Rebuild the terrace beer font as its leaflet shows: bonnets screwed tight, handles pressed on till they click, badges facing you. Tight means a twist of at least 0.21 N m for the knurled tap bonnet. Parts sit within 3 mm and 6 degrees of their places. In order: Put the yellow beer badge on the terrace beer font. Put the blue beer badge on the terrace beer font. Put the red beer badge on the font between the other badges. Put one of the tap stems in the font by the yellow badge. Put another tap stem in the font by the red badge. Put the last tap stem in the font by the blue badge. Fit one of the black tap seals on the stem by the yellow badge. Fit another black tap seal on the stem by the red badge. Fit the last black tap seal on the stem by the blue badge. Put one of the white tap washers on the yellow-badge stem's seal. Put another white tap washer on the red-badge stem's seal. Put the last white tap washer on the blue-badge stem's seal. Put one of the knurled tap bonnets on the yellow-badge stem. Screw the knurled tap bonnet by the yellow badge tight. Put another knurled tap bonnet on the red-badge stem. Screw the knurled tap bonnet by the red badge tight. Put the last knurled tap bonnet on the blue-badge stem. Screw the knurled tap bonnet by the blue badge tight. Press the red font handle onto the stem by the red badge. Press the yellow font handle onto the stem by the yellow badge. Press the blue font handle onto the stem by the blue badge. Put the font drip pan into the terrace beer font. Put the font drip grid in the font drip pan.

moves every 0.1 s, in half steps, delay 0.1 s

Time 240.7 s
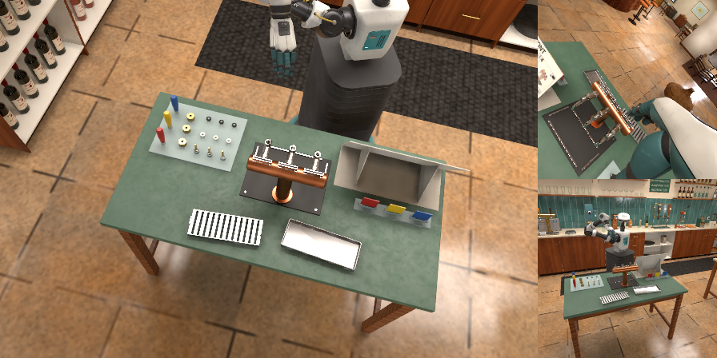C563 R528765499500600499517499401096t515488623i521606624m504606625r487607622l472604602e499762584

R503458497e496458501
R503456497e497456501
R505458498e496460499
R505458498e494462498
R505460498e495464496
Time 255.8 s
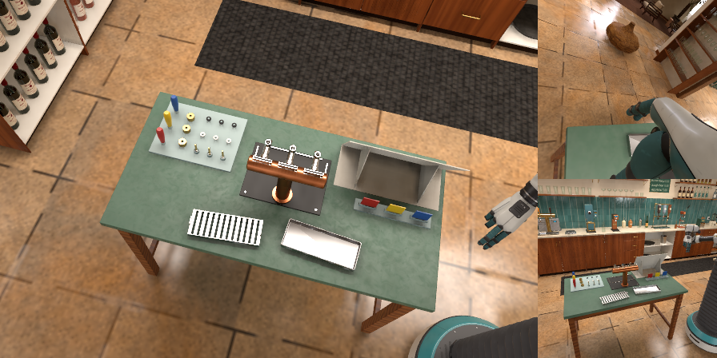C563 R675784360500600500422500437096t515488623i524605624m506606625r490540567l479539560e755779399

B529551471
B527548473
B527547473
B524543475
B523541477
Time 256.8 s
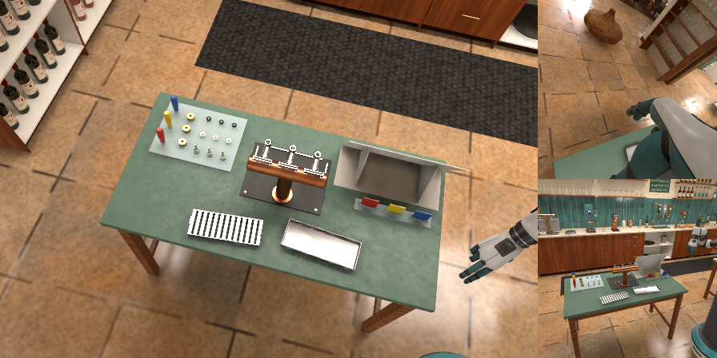C563 R659785336500600500412500452096t515488623i524605624m506606625r490540567l479539560e745779360

B513524487
B511521488
B510518490
B508515492
B506512494
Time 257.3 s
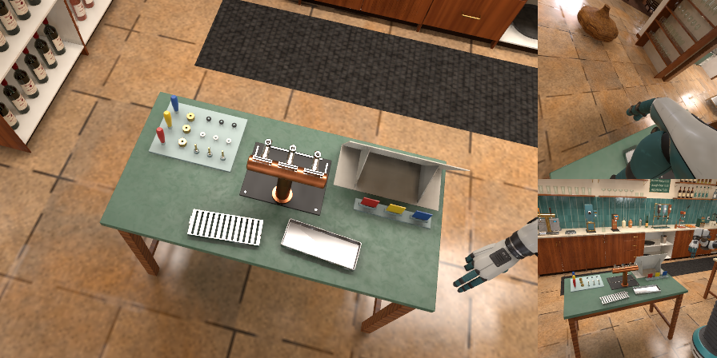C563 R654785330500600500411500455096t515488623i524605624m506606625r490540567l479539560e742779351

B504508495
B503505497
hold
B502502498
B506504496
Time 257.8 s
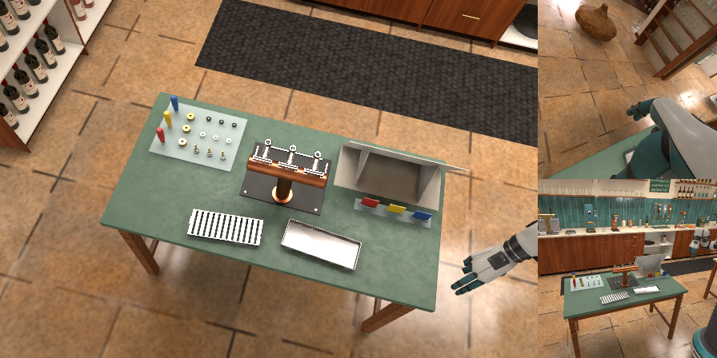C563 R654785329500600500410500456096t515488623i524605624m506606625r490540567l479539560e741779349

B510507493
B514509490
B518512487
B521515485
B525518483
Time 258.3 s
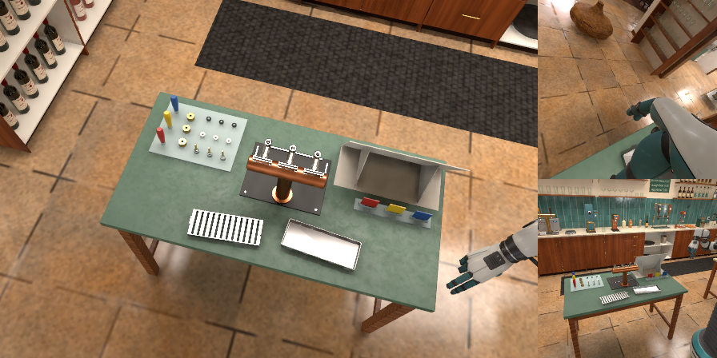C563 R649784329500600500408500460096t515488623i524605624m506606625r490540567l479539560e736780345

B529520480
B532522477
B535523475
B538526473
B541528471
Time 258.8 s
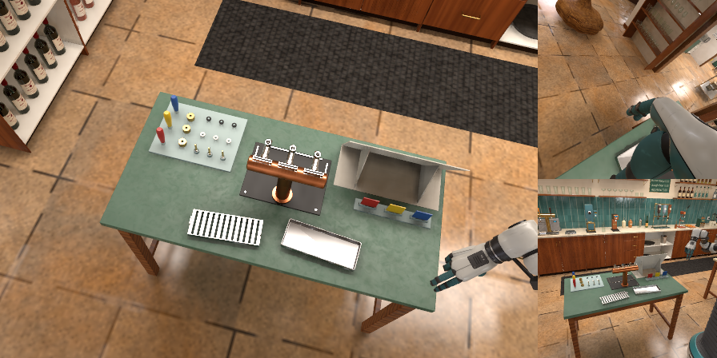C563 R637784330500600500405500468096t515488623i524605624m506606625r490540567l479539560e726780339

B545530469
B547531468
B549533466
B549533465
B551534464
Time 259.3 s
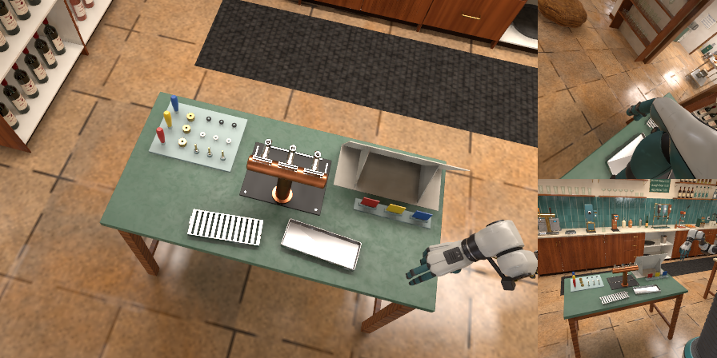C563 R621784333500600500402500480096t515488623i524605624m506606625r490540567l479539560e710780331

B553534463
B555536462
B554536462
B554536462
B554536462
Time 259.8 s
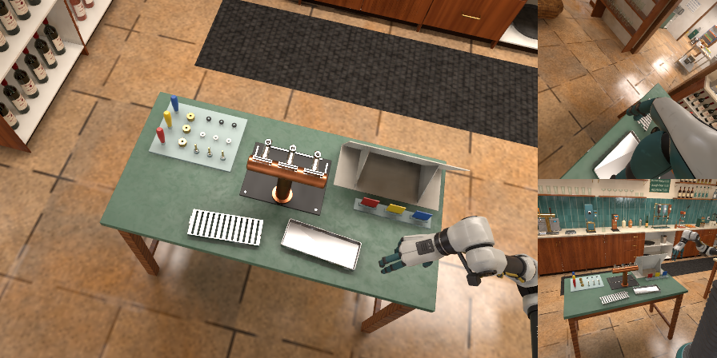C563 R603785339500600500400500494096t515488623i524605624m506606625r490540567l479539560e691780324

B556537461
B555536462
B554535463
B552535464
B551534464
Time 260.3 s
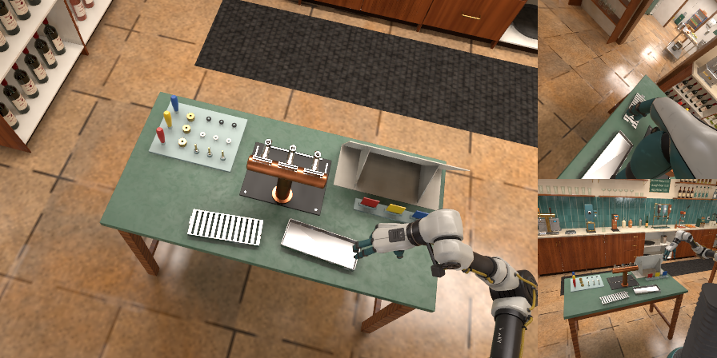C563 R588784347500600500400500506096t515488623i524605624m506606625r490540567l479539560e676779321

B549533465
B547531467
B545530469
B542528471
B540527472
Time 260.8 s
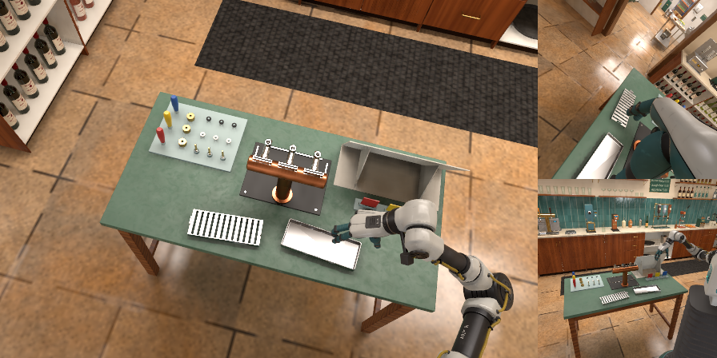C563 R574785357500600500402500519096t515488623i524605624m506606625r490540567l479539560e655779319

B536524474
B532522477
B530520479
B526518482
B522516484
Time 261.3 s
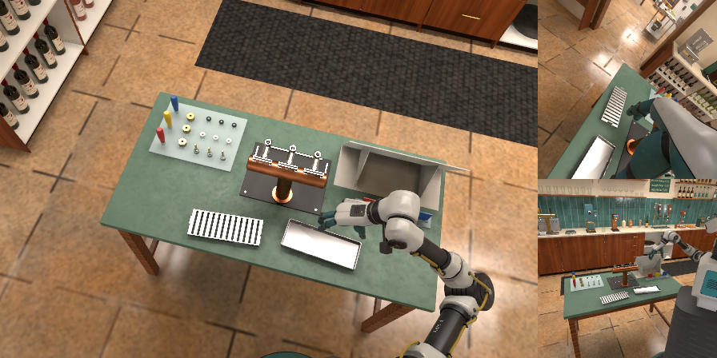C563 R565785364500600500404500528096t515488623i524605624m506606625r490540567l479539560e643779320

B518513487
B515510489
B511507492
B507505495
B503502498
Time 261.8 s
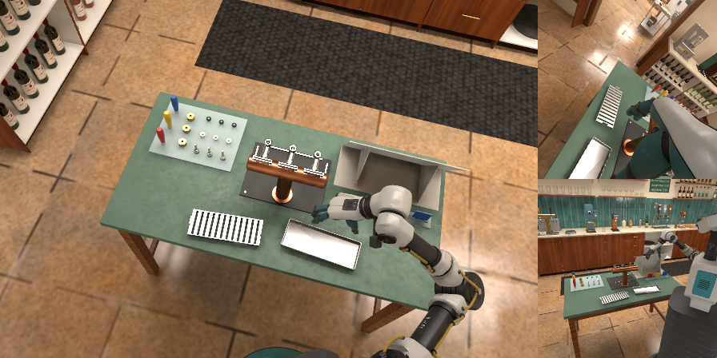C563 R562785367500600500405500531096t515488623i524605624m506606625r490540567l479539560e638779320

hold
hold
hold
hold
hold
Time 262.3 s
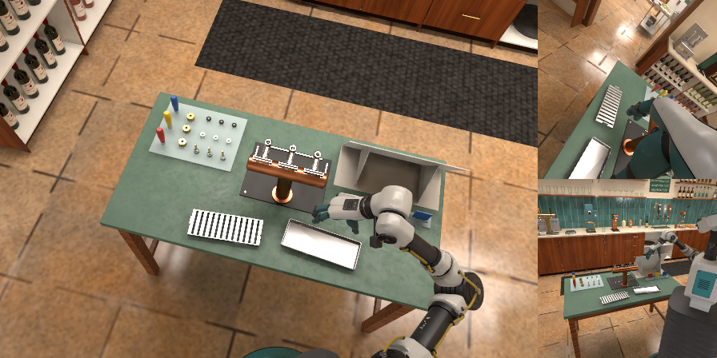C563 R562785367500600500405500531096t515488623i524605624m506606625r490540567l479539560e638780321

B503500499
B511502497
B521504495
B528505493
B528504493
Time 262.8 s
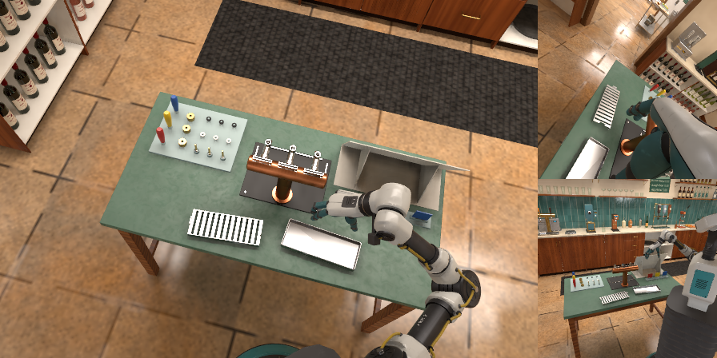C563 R560784372500600500405500533096t515488623i524605624m506606625r490540567l479539560e633781326

B521503495
hold
hold
hold
hold
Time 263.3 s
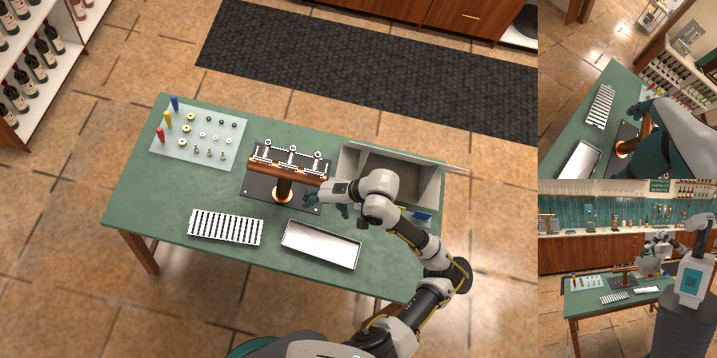C563 R557784378500600500406500533096t515488623i524605624m506606625r490540567l479539560e633778328

hold
hold
hold
hold
hold
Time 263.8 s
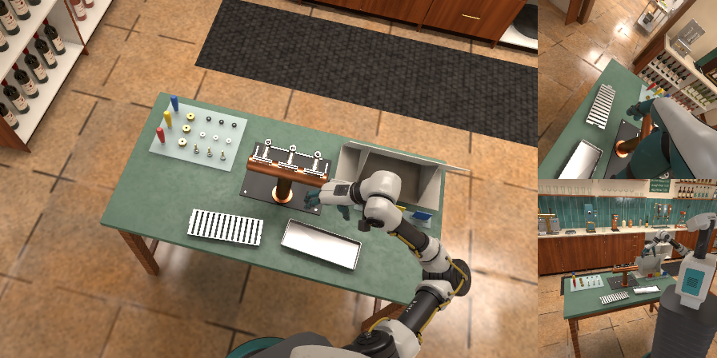C563 R557785377500600500406500533096t515488623i524605624m506606625r490540567l479539560e632780329

hold
R500496500t500501500i500499500m500499500
R508494513500504500500t500512501i500485501m500488500
R521490532500510500500
R540488556503518499500t500514501i500487500m500488500
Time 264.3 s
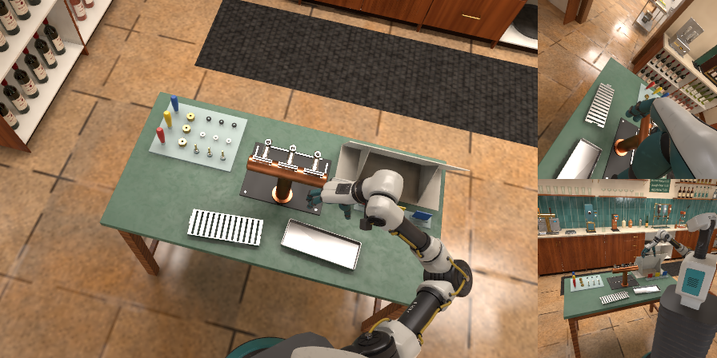C563 R560784380500600500407500536083t515497624i524593626m506597625r490540567l479539560e632779329

R557490573503524499500t500511500i500489500m500488500
R569492581501526496500t500512500i500488500m500488500
R572498580502526494500t500513500i500488500m500488500
R573506578502528494500t500512500i500488500m500488500
R576514575502530494500t500511500i500488500m500488500
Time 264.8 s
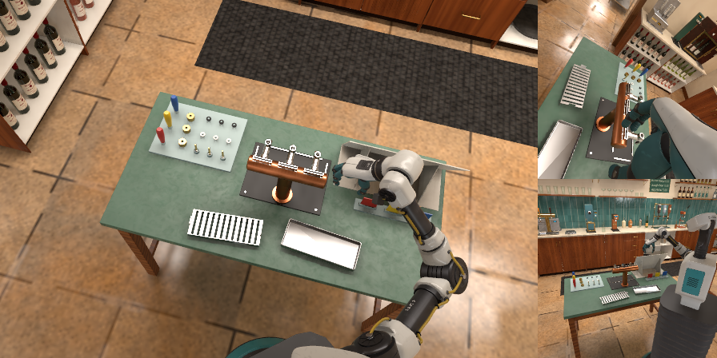C563 R578784401502600501418502557049t515515624i524576625m506580625r490540567l479539560e629780331

R580522570503530492500t500509500i500488500m500488500
R580532563503530492500t500509500m500488500
R582542558502530494500t500510500i500494500m500495500
R580552549501532496500t500508500m500494500
R579564540503532497500t500504500
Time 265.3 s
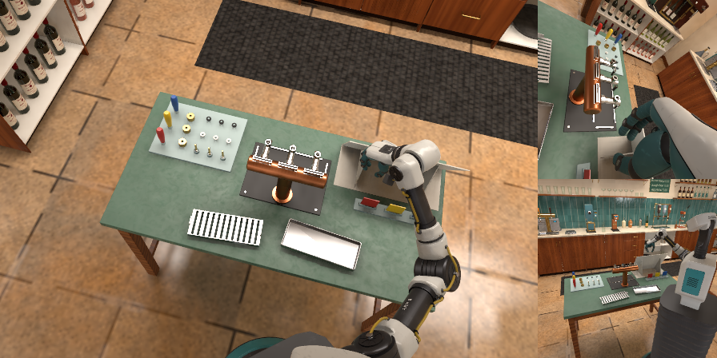C563 R599794417506600500436504577021t515529625i524563626m506566626r490540567l479539560e628783332

R576570531504534499500t500501499i500498499m500498499
R575576522504534499500t500507498i499496499m500496498r500501498l500500499
R571582516506536502500t500503499i500498499m500498499r500500499l500500499
R565586508505536504500t501508498i499497499m500496499r500500498l500500498
R561588502507536505500t501511497i499495499m500494499r500500497l500500497
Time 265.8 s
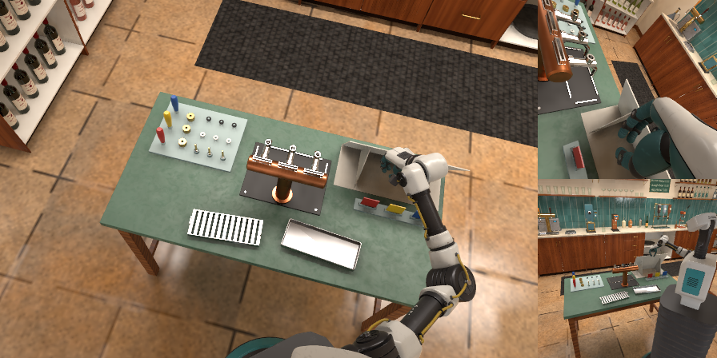C563 R618815424505600501463501593011t515534623i523560624m506561624r490540565l479539559e636781323

R558592497509536505500t501513496i499494499m500494498l501500497
R554592491509536503500t499494502i501504501m500503501r500500502l500500502
R551592488509538503500m500506502r500500502l500500502
R548594485509538505500
R544594483507536505500i500502501r500500501l500500501
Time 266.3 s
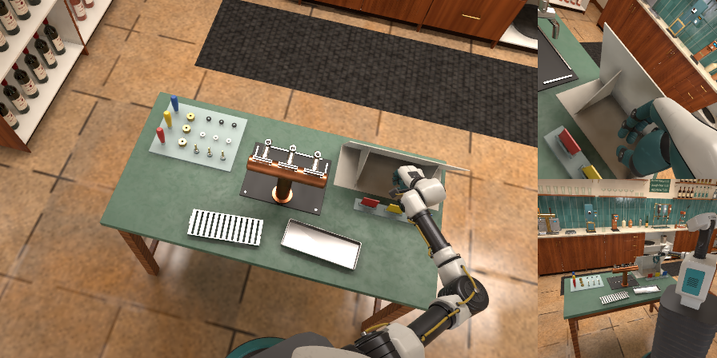C563 R633840422502600507496493600014t515533624i524562625m506562625r490540565l479539559e640785314

R540592482506536502500
R532584481506534500500
R525574483504530499500t500499500
R514554490503518499500
R504534495500508500500
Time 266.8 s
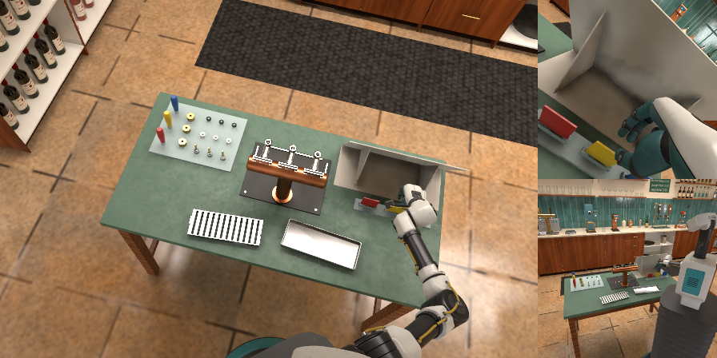C563 R642861419502599510523490597016t515531624i523562626m506562625r490540566l479539559e633801310

R498514499
hold
hold
hold
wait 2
R496504499
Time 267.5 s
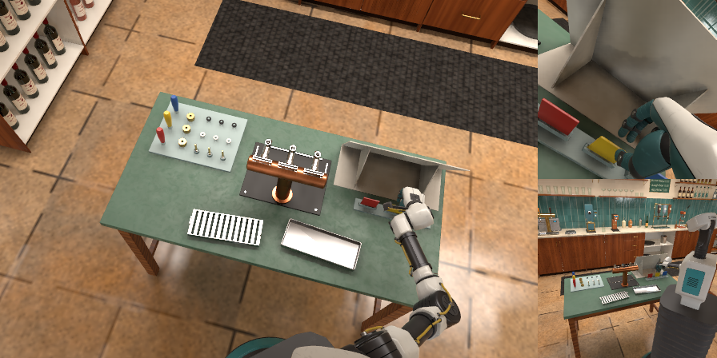C563 R642864419502599510524490597016t515531624i523562626m506562625r490540566l479539559e631803311

R494514500
R494522500
R496524499
R498524499
R499522497
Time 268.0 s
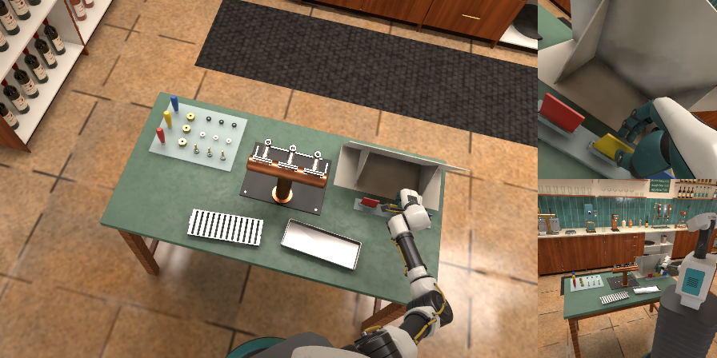C563 R641870419502599510524490597016t515531624i523562626m506562625r490540566l479539559e626808312

R498520499
R497516497
R497508497
hold
hold
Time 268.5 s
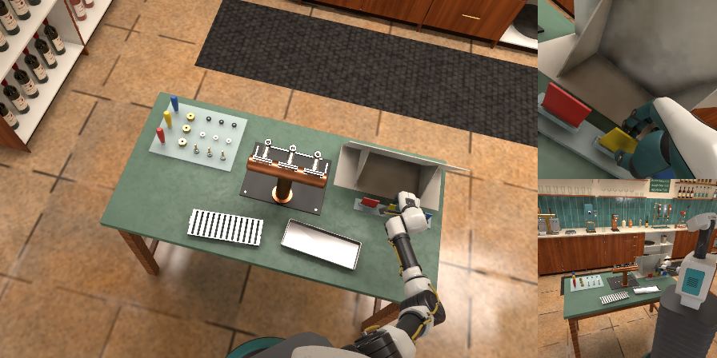C563 R641874419502599510524490597016t515531624i523562626m506562625r490540566l479539559e624810313

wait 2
Rt500504500i500494500m500495500
R498498499
R498496499t500504500i500494500
Rt500504500i500494499m500495500
Rt500504500i500494500m500495500
Rt500504500i500495500m500495500
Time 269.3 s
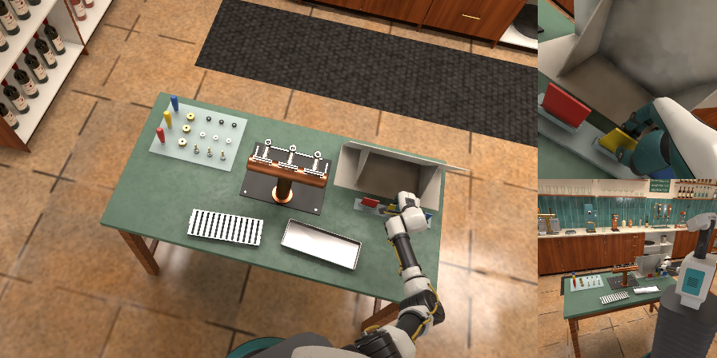C563 R641874419502599510524490597004t515536624i524554625m506556625r490540566l479539559e623810313

Rt500499500i500499500
Rt501506498i499497498m500498499r500500499
Rt501513495i498494497m500496497r500500497l501501498
Rt502518493i498492496m500494496
Rr500500497l501500497
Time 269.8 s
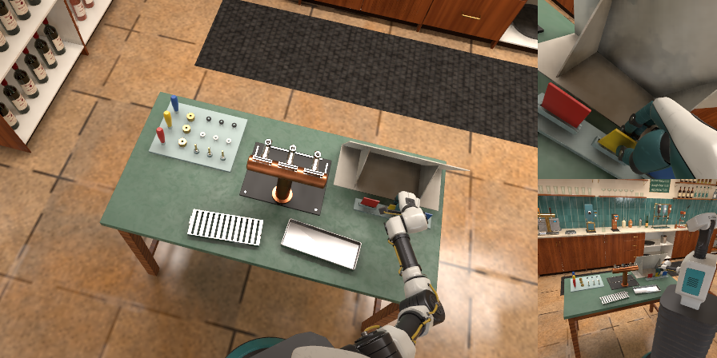C563 R641874419502599510524490597000t515538624i524552625m506553625r490540564l479539558e623810313

Rm499493497r500500497l500500498
Rt502515495i498491497l500500498
Rr500500497l500500498
R499494497r500500497l500501498
R499482497
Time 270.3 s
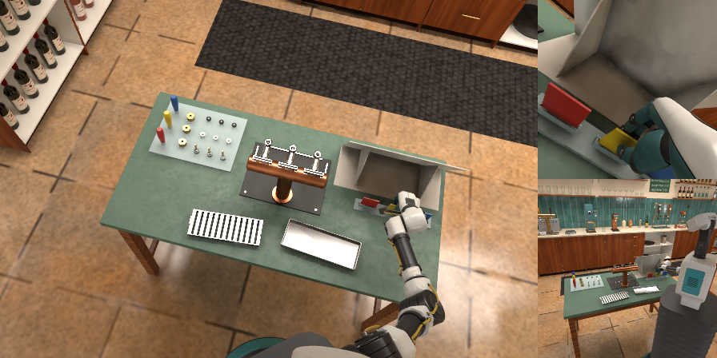C563 R641874419502599510524490597000t515538624i524552626m506553625r491540560l479540555e624810313

R497466497r499501497l500501498
R494450498503502499500
R488438498
R468422500503500497500t502516494r500501499l500501498
R446408503506498496500
